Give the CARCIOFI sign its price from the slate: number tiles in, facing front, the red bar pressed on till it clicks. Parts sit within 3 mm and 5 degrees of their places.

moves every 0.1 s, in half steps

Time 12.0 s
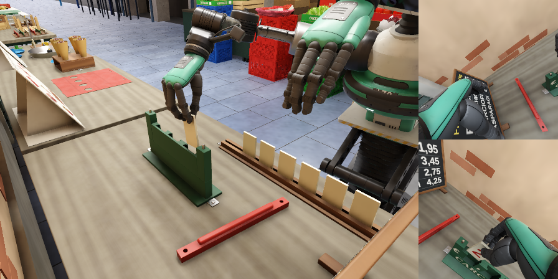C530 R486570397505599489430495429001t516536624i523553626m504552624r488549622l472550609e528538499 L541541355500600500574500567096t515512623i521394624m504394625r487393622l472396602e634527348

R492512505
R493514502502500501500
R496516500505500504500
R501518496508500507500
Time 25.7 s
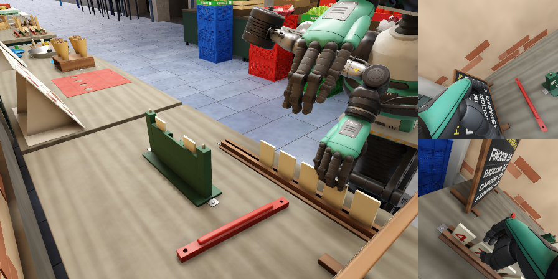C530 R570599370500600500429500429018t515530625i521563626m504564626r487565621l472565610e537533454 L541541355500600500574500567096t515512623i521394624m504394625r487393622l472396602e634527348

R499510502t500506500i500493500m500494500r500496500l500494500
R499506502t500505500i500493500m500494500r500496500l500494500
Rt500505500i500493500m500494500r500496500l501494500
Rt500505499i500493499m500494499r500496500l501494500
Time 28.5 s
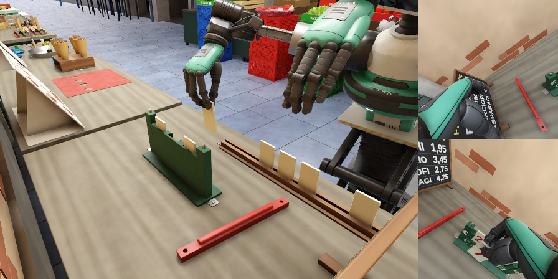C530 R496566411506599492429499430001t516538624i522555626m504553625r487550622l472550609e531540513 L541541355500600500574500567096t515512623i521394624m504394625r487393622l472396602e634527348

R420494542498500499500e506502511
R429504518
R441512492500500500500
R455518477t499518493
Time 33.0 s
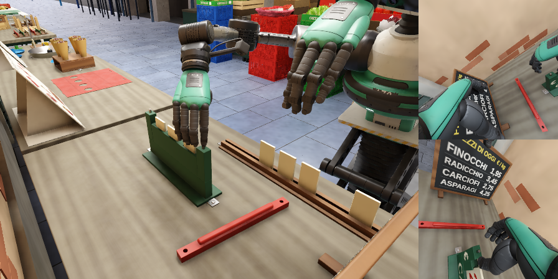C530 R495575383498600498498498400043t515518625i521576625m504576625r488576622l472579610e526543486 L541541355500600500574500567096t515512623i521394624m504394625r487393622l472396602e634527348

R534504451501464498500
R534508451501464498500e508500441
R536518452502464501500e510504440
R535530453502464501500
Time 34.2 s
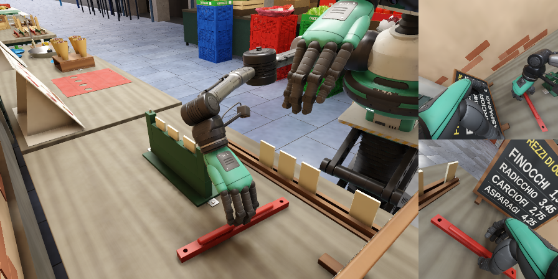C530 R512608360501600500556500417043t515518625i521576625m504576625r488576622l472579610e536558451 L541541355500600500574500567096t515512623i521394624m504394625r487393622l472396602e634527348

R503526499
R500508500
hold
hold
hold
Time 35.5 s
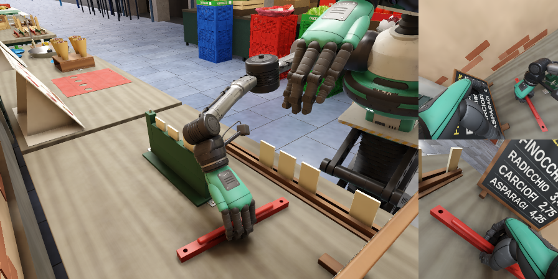C530 R512618359501600500557500418024t515528625i521567625m504568625r488567622l472573610e537563448 L541541355500600500574500567096t515512623i521394624m504394625r487393622l472396602e634527348

Rt500505500i499500500m500496500r500495500l500496500
Rt500505500m500496500r500495500l500495500
R500500500t500499500m500496501r500495500l500494500
Rt500504499i500498500m501500500r500499499l500493500
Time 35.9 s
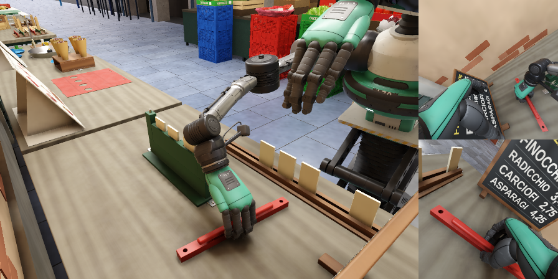C530 R513618359500600500557500418021t515529625i521566625m504563626r488562622l472566610e537563448 L541541355500600500574500567096t515512623i521394624m504394625r487393622l472396602e634527348

Rt501511497i500494499m501499499r500498499
Rt502518495i500492498m500498498r500498499
Rt502517494i500492497m500496498r500498499
R499494502t501517495i500491498r500497499l500499500
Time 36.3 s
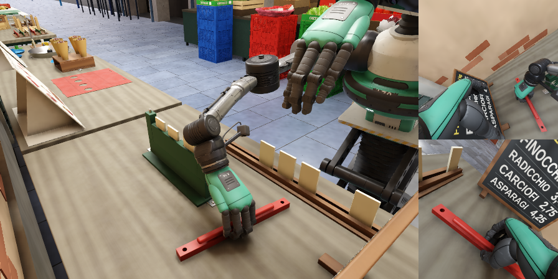C530 R513618359500600500557500418017t516532624i521565625m504564625r487563622l472562610e537563448 L541541355500600500574500567096t515512623i521394624m504394625r487393622l472396602e634527348

R499474504500502500500t501516495
R495448507500506500500r500498499
R490424515500512500500i500490497m500495499
R485408522500518500500e471454547
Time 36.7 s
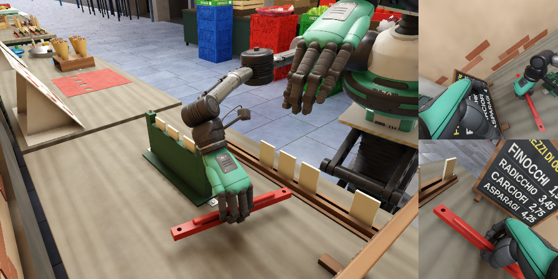C530 R511606361500600500552500414017t516532624i521565626m504564625r487562621l472561610e534559453 L541541355500600500574500567096t515512623i521394624m504394625r487393622l472396602e634527348

R478402530500524500500e473448554
R476404536500528500500e476452557
R472404539500530500500e481454555
R472408541500532500500e485458550
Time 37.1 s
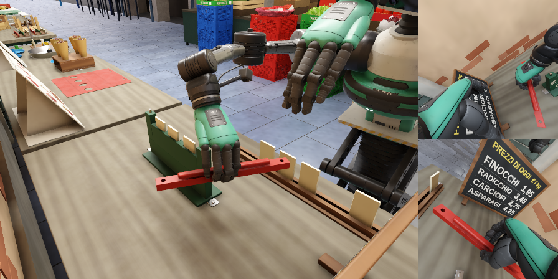C530 R505585369500600500532500405017t516532624i521565626m504564625r487562621l472561610e529548465 L541541355500600500574500567096t515512623i521394624m504394625r487393622l472396602e634527348

R468420544500534500500e489462556
R468436545500534500500
R467456547501536498500t499515495m500496498
R468470545501536498500
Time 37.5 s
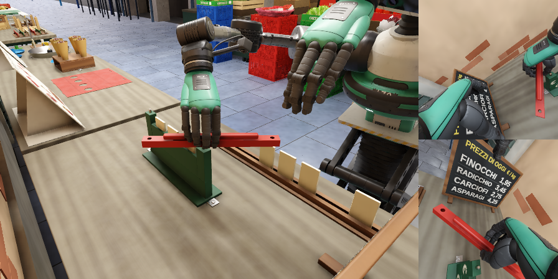C530 R498573379500600500506500400017t516532624i521565626m504564625r487562621l472561610e527541477 L541541355500600500574500567096t515512623i521394624m504394625r487393622l472396602e634527348

R469486546500536500500
R469492546500536500500
R467498547500536500500
R468498545500534500500e503486544
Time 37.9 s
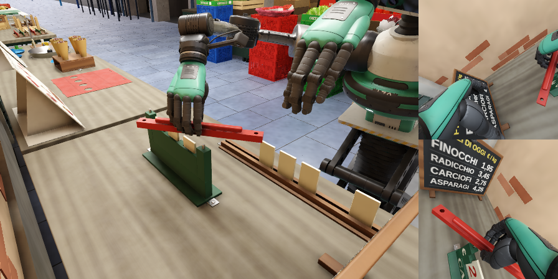C530 R491572389500600499479499402017t515532624i521564625m504564625r487563621l472561610e526540488 L541541355500600500574500567096t515512623i521394624m504394625r487393622l472396602e634527348

R469500546502534501500e504486540
R469498546502536501500
R469500548500536500500
R467498547500536500500
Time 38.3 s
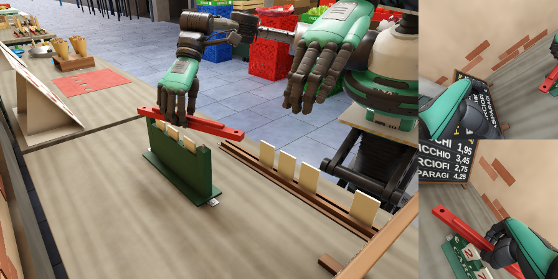C530 R484572399500600499454499411017t515532624i521564625m504564625r487563621l472561610e527539496 L541541355500600500574500567096t515512623i521394624m504394625r487393622l472396602e634527348

R467498547502536501500
R468498545502536501500
R469502542500534500500
R474508539500530500500
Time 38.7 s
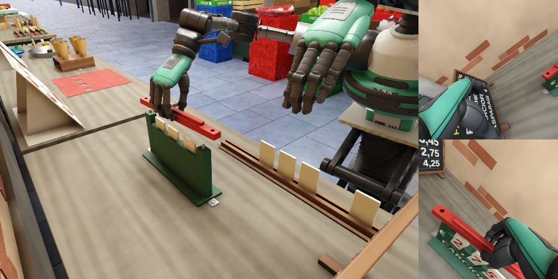C530 R477572408500600500432500427017t515532624i521564625m504564625r487563621l472561610e528539502 L541541355500600500574500567096t515512623i521394624m504394625r487393622l472396602e634527348

R480520529500522500500
R489528517500512500500
R495522507502506501500
Re500492500
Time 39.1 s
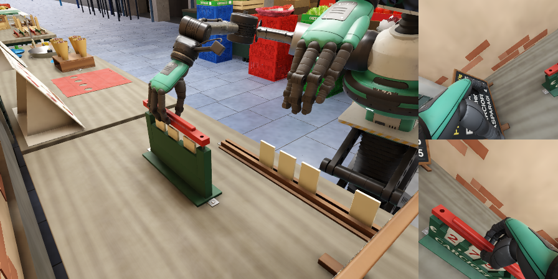C530 R474577412500600500426500433017t515532624i521564625m504564625r487563621l472561610e528540505 L540541355500600500574500567096t515512623i521394624m504394625r487393622l472396602e634527348

hold
Rr501499500
hold
R503498499
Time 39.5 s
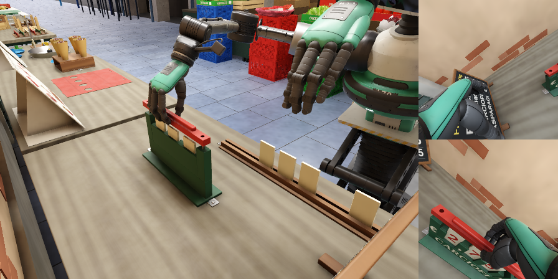C530 R475577412500600500426500433017t515532624i521564625m504564625r488563622l472561610e528539505 L541541355500600500574500567096t515512623i521394624m504394625r487393622l472396602e634527348

R505500498
R505504498
R502510501498500499500
R499512502
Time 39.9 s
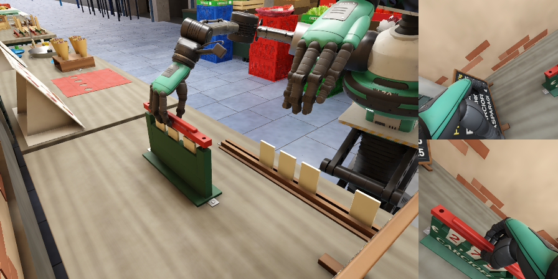C530 R475579411500600500426500433017t515532624i521564625m504564625r488563622l472561610e528540505 L541541355500600500574500567096t515512623i521394624m504394625r487393622l472396602e634527348

R500510500
R502512501
R502516501
hold
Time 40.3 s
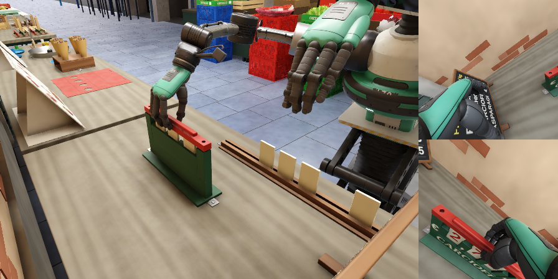C530 R475581412500600499426500433017t515532624i521564625m504564625r488563622l472561610e528541506 L541541355500600500574500567096t515512623i521394624m504394625r487393622l472396602e634527348

R501504498
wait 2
R501502498t502527490i499485495m501492497r500496499
Rt505541479i499477491m501488495r500494498
R501504498t506545475i499475489m501487494
R501506498i499474489m500486494r501494498
R501510498
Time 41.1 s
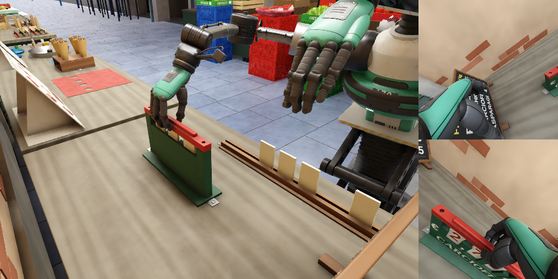C530 R475581412500600499426499433015t515533624i520564625m504563625r488562621l472561610e528541506 L541541355500600500574500567096t515512623i521394624m504394625r487393622l472396602e634527348

R501514498
R500520500
R500524500
R498528499
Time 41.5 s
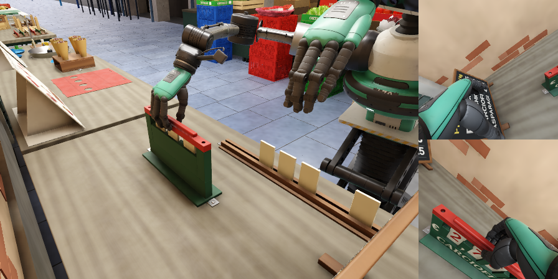C530 R475582411499600498426498433015t514533624i518564625m503563625r488562621l472561610e528541506 L541541355500600500574500567096t515512623i521394624m504394625r487393622l472396602e634527348

R498530499t508545474i501475490m502488495r500494498
R498532499
R498534499
hold
hold
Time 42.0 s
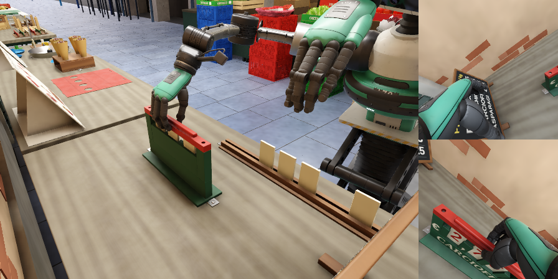C530 R476582411499600498426498432015t513533624i515564625m504563625r488562621l472561610e528542506 L541541355499600500574500567096t515512623i521394624m504394625r487393622l472396602e634527348

R498520499
R498508499
R498502499
R498496499
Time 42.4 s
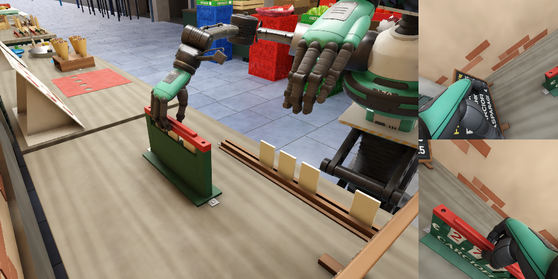C530 R475582411500600499426499432015t514533624i516564625m504563625r488562621l472561610e528542506 L541541355500600500574500567096t515512623i521394624m504394625r487393622l472396602e634527348

hold
R498496499
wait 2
Rt503525490i503487496m500494498r500497499
R498494499t500501500i500499500m500499500r500499500
